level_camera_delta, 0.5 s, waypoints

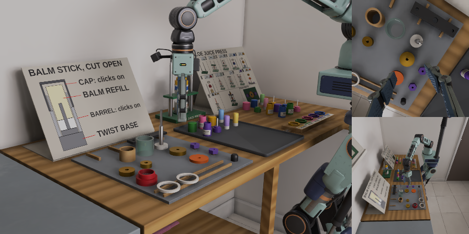R 21 302 1186, 0 100 0, -3 0 100, 70. Base. Camera 441, 0 26 97, 100 -1 0

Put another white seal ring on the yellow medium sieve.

R498571399499498501500 B499501500
